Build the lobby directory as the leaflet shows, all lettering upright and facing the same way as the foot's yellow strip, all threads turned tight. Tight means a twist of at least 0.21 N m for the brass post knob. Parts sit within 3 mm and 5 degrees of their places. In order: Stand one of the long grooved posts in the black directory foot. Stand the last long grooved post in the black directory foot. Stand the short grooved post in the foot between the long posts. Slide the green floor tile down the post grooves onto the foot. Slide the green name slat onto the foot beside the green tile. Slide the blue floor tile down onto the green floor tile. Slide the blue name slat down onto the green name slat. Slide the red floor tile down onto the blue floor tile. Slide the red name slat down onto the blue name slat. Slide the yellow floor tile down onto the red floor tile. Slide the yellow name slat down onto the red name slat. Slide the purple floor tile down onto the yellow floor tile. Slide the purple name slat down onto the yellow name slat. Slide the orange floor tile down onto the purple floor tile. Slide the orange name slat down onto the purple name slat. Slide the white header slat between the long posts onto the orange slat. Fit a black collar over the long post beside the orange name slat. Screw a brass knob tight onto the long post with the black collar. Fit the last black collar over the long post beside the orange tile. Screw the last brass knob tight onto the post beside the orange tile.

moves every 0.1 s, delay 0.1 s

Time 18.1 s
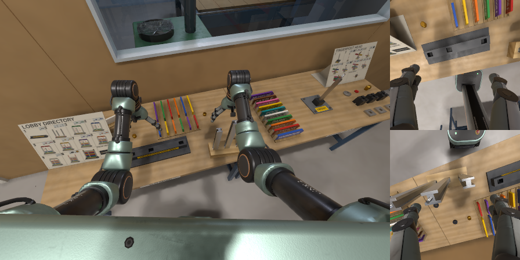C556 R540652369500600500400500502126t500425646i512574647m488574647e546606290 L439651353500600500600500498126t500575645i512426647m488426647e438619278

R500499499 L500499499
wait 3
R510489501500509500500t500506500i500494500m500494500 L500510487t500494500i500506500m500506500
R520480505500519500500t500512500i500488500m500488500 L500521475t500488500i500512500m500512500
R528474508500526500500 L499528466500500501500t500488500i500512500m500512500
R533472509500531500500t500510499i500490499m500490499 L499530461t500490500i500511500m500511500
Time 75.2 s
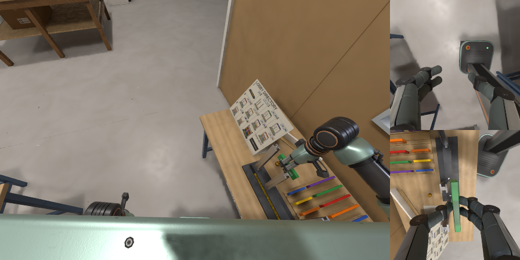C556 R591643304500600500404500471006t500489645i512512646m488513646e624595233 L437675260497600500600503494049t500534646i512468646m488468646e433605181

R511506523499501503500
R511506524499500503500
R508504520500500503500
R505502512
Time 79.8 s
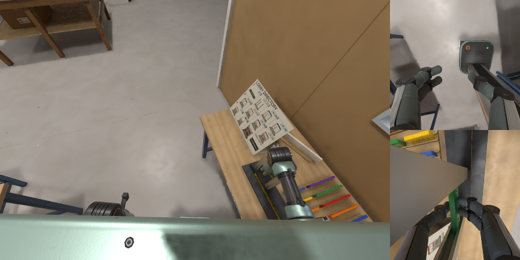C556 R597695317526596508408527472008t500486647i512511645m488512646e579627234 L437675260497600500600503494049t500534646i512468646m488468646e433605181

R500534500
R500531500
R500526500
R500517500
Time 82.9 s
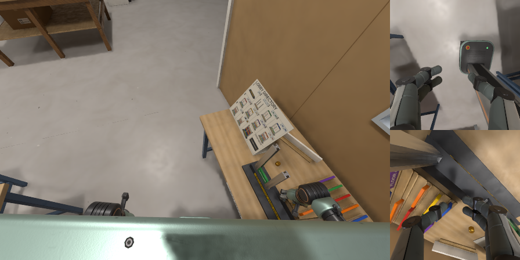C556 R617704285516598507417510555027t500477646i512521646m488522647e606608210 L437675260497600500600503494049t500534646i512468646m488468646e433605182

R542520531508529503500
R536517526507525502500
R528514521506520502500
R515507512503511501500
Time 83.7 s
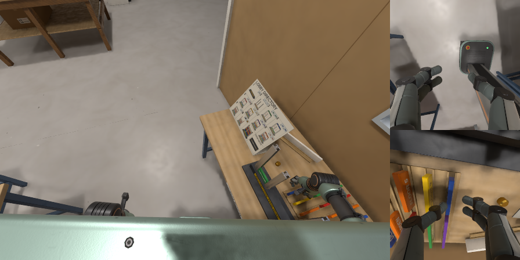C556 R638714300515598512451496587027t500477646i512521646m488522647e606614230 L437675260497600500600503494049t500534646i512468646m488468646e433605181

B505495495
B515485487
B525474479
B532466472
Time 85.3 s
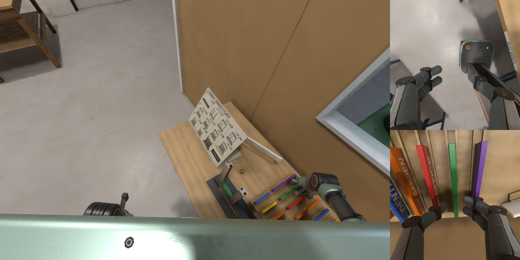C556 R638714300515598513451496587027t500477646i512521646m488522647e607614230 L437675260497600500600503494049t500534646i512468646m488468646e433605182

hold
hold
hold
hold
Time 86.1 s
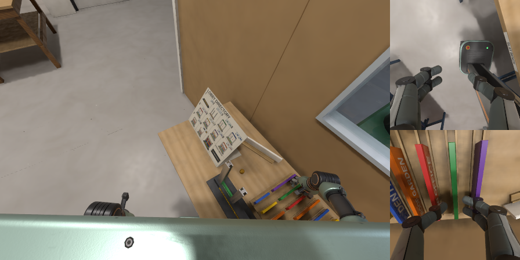C556 R638715300511599510451497587027t500477646i512521646m488522647e606614232 L437675260497600500600503494049t500534646i512468646m488468646e433605182

R501519502492500509500t500503500i500498500m500497500
R499520501495500506500t500503499i500498499m500498499
R498518500t500505499i500496499m500496499
R499510499t500501500i500499500m500499500
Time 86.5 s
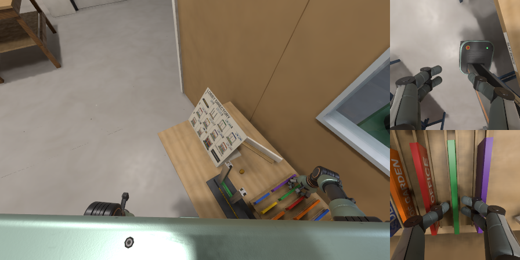C556 R638723300499600500452500587021t500481645i512519646m488519646e603616247 L437675259497600500600503494049t500534646i512468646m488468646e433605181

R499502499t500503499i500497499m500497499
Rt500498501i500501501m500501501
hold
Rm500502501
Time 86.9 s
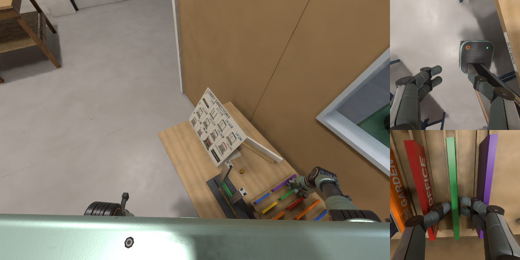C556 R638725300500600500451500587018t500482645i512518646m488517646e601616251 L437675260497600500600503494049t500534646i512468646m488468646e433605181

hold
Rt500504500i500496500m500496500
R499500500t500505500i500495500m500495500
Rt500505500i500495500m500495500
Rt500505500i500495500m500495500
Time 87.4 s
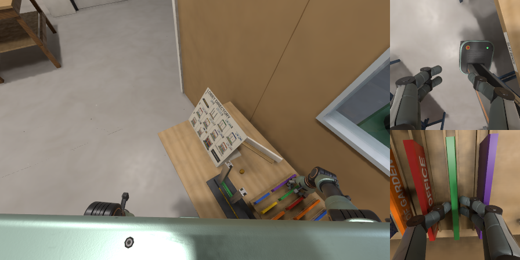C556 R638726300500600500451500587013t500485645i512515647m488515647e601616251 L437675260497600500600503494049t500534646i512468646m488468646e433605181

Rt500505500i500495500m500495500
Rt500500499i500495500m500495500
Rt500505498i500496498m500496498
Rt500515493i500490495m500489495
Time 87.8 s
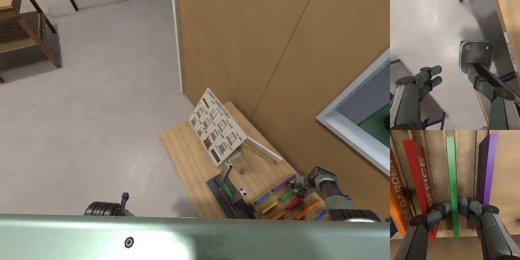C556 R638725300500600500451500587009t500485646i512512647m488512647e601616251 L437675260497600500600503494049t500534646i512468646m488468646e433605181

R500498500t500524488i500484492m500484492
R500488500t500526486i500482491m500482491
R500477500m500481491
R498466500500497500500i500481491
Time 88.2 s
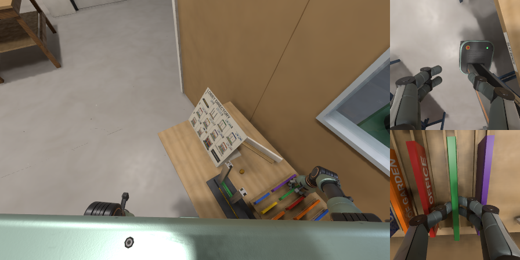C556 R638722300500600500451500587006t500488645i512511646m488511646e602616249 L437675259497600500600503494049t500534646i512468646m488468646e433605181

R495458502500491500500
R490454505500482500500
R486455508500473501500
R484456510500470501500
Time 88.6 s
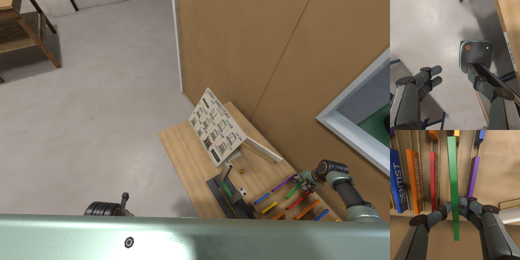C556 R635705302501600500435500576006t500488645i512511646m488511646e609612236 L437675260497600500600503494049t500534646i512468646m488468646e433605182

R484455511500469500500
R485455510500468500500
R485455510499468500500
R485455510499469501500
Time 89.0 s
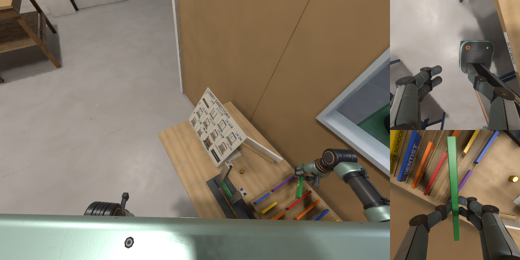C556 R628685307501600500407501537006t500488645i512511646m488511646e617604231 L437675260497600500600503494049t500534646i512468646m488468646e433605181

R485456510500469501500
R484456510500469500500
R484456509499470500500
R485456509500470500500
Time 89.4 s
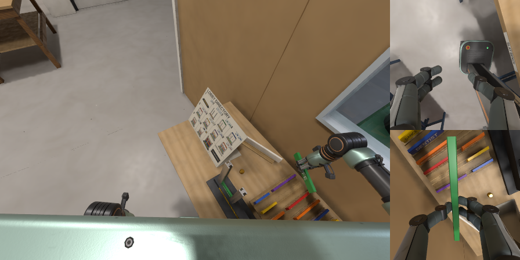C556 R622666311501600500400501491006t500488645i512511646m488511646e624595232 L437675260497600500600503494049t500534646i512468646m488468646e433605181

R485455510500469501500
R485455510499469501500
R485457510500470500500
R487463508500474500500
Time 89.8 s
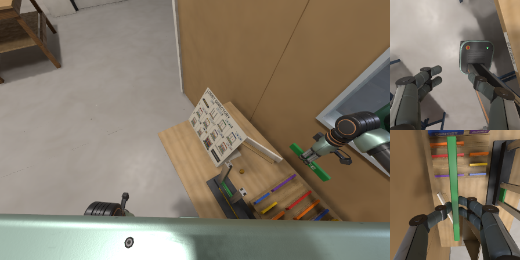C556 R616647316500600500416500446006t500488645i512511646m488511646e629588237 L437675260497600500600503494049t500534646i512468646m488468646e433605181

R490470506500479500500
R494483503500488500500
R498494500
hold
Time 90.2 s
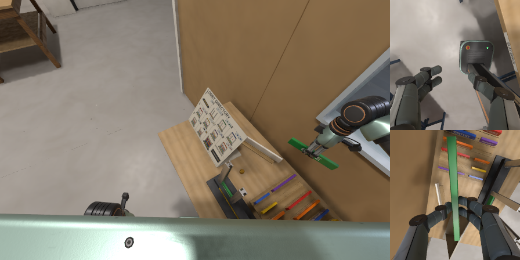C556 R612637318500600500432500426006t500488645i512511646m488511646e630585241 L437675260497600500600503494049t500534646i512468646m488468646e433605181

R499499499
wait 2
B499502499
B496509495
B492519489
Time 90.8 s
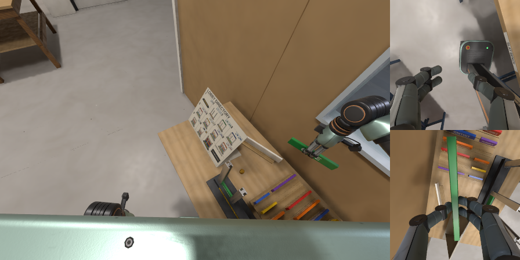C556 R612637318500600500432500427006t500488645i512511646m488511646e630586241 L437675259497600500600503494049t500534646i512468646m488468646e432605181

B488529483
B484538478
B481547473
B479553469
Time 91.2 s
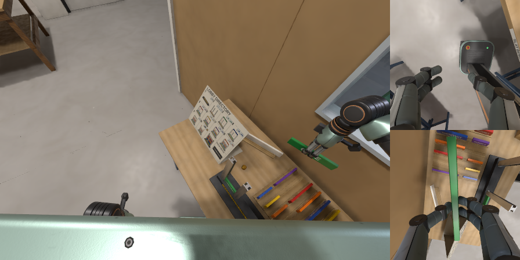C556 R611637318500600500432500427006t500488645i512511646m488511646e628586240 L436674259496600500600504494049t500534646i512468646m488468646e430605180

B478556466
B476559465
B475562464
B476560465
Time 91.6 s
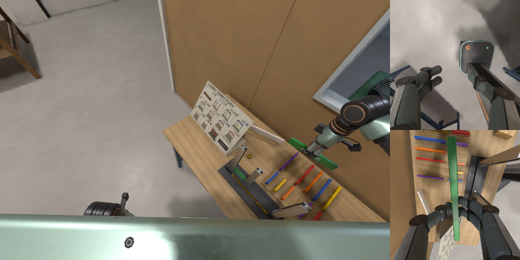C556 R612637318500600500432500427006t500488645i512511646m488511646e630586241 L437675260497600500600503494049t500534646i512468646m488468646e432605181

B477559465
B479554468
B481548472
B483541476
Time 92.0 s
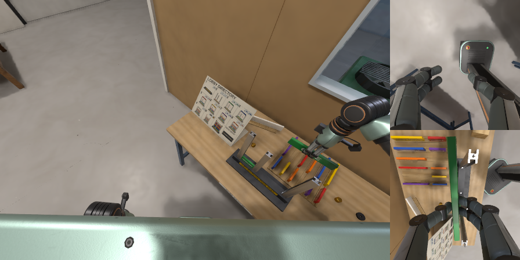C556 R613636318500600500432500427006t500488645i512511646m488511646e631586242 L437675260497600500600503494049t500534646i512468646m488468646e434605182

B486533480
B489526484
B494515491
hold
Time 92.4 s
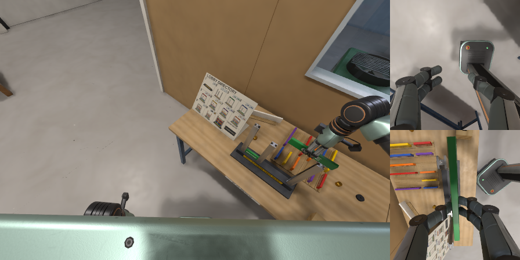C556 R613636318500600500432500427006t500488645i512511646m488511646e630585240 L437675260497600500600503494049t500534646i512468646m488468646e432605181

hold
hold
hold
hold
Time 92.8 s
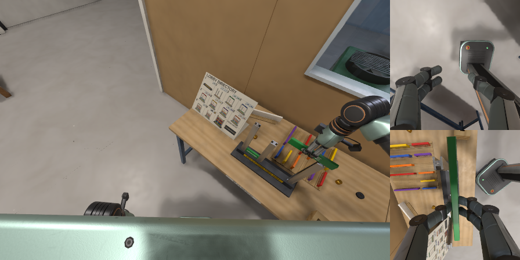C556 R613636318500600500432500427006t500488645i512511646m488511646e631586241 L437675260497600500600503494049t500534646i512468646m488468646e433605181

hold
R497504498
R499512500
R501515501
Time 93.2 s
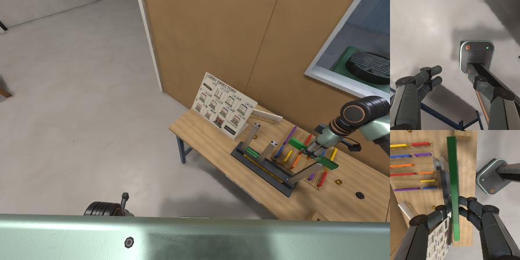C556 R612637318500600500432500427006t500488645i512511646m488511646e630586241 L437675260497600500600503494049t500534646i512468646m488468646e433605181

R501511501500499500500t500523488
R500506499
hold
hold
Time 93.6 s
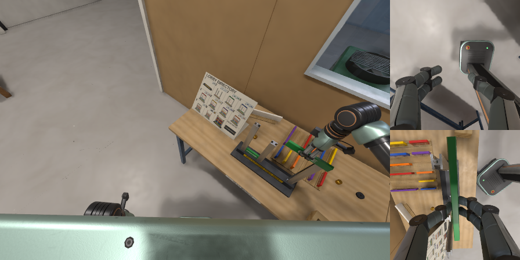C556 R612643318500600500433500426006t500488645i512511646m488511646e627591240 L437675259497600500600503494049t500534646i512468646m488468646e432605181

hold
R499498500
hold
R499499501
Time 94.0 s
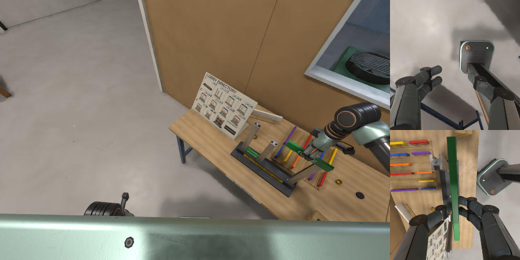C556 R613643318500600500433500426006t500488645i512511646m488511646e628591241 L437675260497600500600503494049t500534646i512468646m488468646e433605181

R497500509499500500500
R495502518497501501500
R495504523497501501500
R498505523497500500500
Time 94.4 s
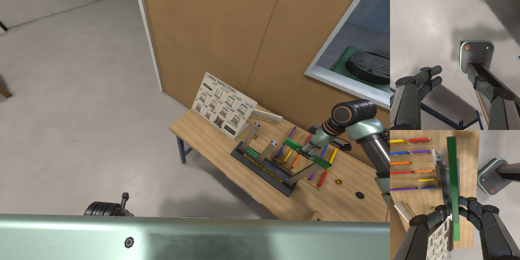C556 R612643321499600499433499426006t500488645i512511646m488511646e621599246 L437675260497600500600503494049t500534646i512468646m488468646e432605182

R502505517
R504504509
R503503502
R501502499
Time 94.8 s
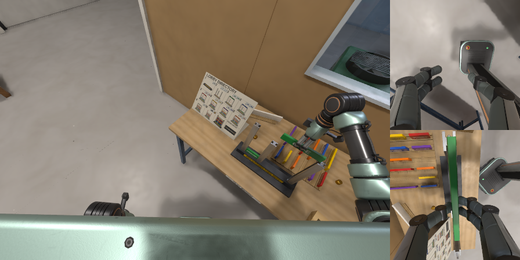C556 R613646329498600495432495427006t500488645i512511646m488511646e613606255 L437675259497600500600503494049t500534646i512468646m488468646e433605181

R500503498
R499504499
R498506500
R499507500
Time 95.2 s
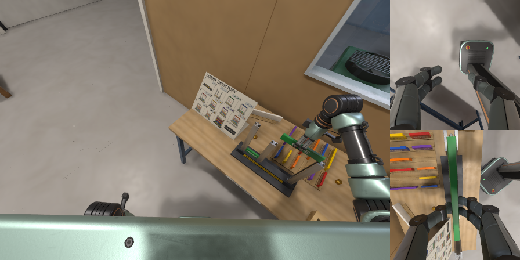C556 R613648330499600495432496427006t500488645i512511646m488511646e612606255 L437675260497600500600503494049t500534646i512468646m488468646e433605181

R499504499
hold
hold
hold
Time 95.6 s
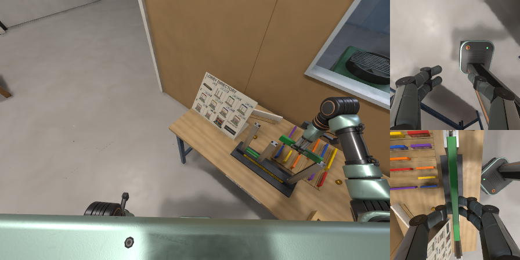C556 R613650330498600495432496427006t500488645i512511646m488511646e611607255 L437675260497600500600503494049t500534646i512468646m488468646e433605181

hold
R501511498
R502523497
R500524497
R499519499
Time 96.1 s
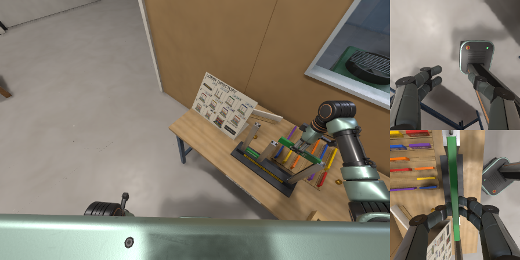C556 R614656330499600495432496427006t500488645i512511646m488511646e610609254 L437675260497600500600503494049t500534646i512468646m488468646e433605181

R499514499
R499510499
hold
R499501499
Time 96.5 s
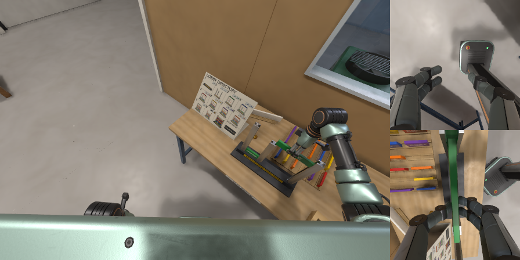C556 R614663330498600496432496427006t500488645i512511646m488511646e607611253 L437675260497600500600503494049t500534646i512468646m488468646e433605181

hold
hold
R500487499
R500474499
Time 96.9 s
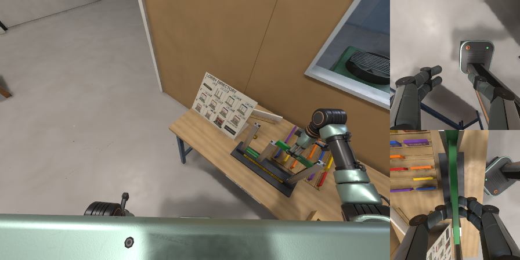C556 R614663330498600496432496427006t500488645i512511646m488511646e607611253 L437675260497600500600503494049t500534646i512468646m488468646e433605181

R499468500
R499467499
R499469499
R498473497
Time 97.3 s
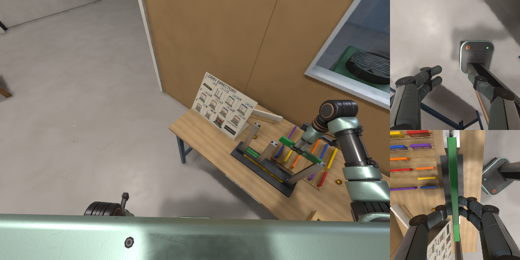C556 R614651330499600496432496427006t500488645i512511646m488511646e612607254 L437675259497600500600503494049t500534646i512468646m488468646e433605181

R490483487
R484493475501500500500
R495496472503500499500
R508494476504500499500
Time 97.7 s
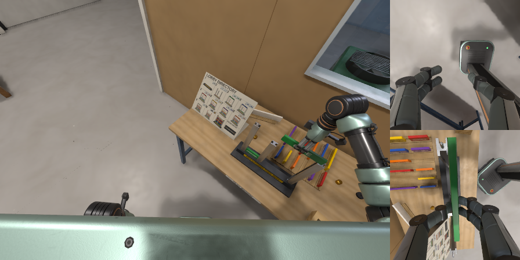C556 R610644324499600496432497427006t500488645i512511646m488511646e617603249 L437675259497600500600503494049t500534646i512468646m488468646e433605181

R508495486
hold
hold
R499499501
